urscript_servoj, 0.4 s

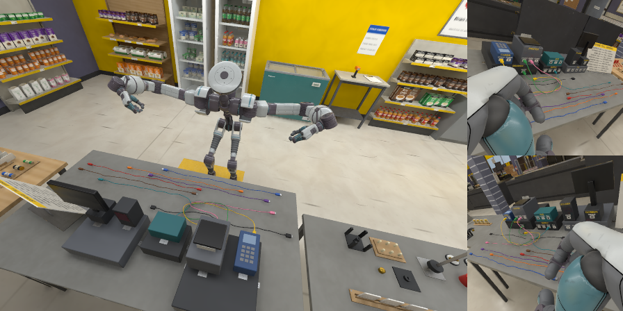R joints 132 109 -75 107 145 -80 5, 445 -520 344, -21 74 -65, 96 26 -1, 8, tips 24 38 133, 26 78 136, 9 55 93. L joints 123 111 -69 107 148 -78 3, 441 521 346, -20 -73 -65, -97 26 1, 10, tips 24 -36 133, 26 -80 135, 9 -55 93. Torso joints 292. Base. Camera 1466 293 1013, -74 -9 -67, -20 98 9
servoj([2.3091, 1.9053, -1.3142, 1.8590, 2.5269, -1.3919, 0.0941]) # right
rq_move(239) # right
set_thumb([0.024, 0.038, 0.133]) # right
set_index([0.026, 0.078, 0.136]) # right
set_middle([0.009, 0.055, 0.093]) # right
servoj([2.1493, 1.9303, -1.2051, 1.8631, 2.5765, -1.3623, 0.0482]) # left
rq_move(233) # left
set_thumb([0.024, -0.036, 0.133]) # left
set_index([0.026, -0.080, 0.135]) # left
set_middle([0.009, -0.055, 0.093]) # left
set_torso([0.292])
set_base([0.000, 0.000, 0.0000])

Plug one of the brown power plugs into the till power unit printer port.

servoj([2.3088, 1.9044, -1.3142, 1.8584, 2.5262, -1.3918, 0.0942]) # right
rq_move(238) # right
servoj([2.1490, 1.9295, -1.2054, 1.8626, 2.5766, -1.3619, 0.0483]) # left
set_middle([0.009, -0.055, 0.092]) # left
set_base([-0.006, 0.070, 0.0016])
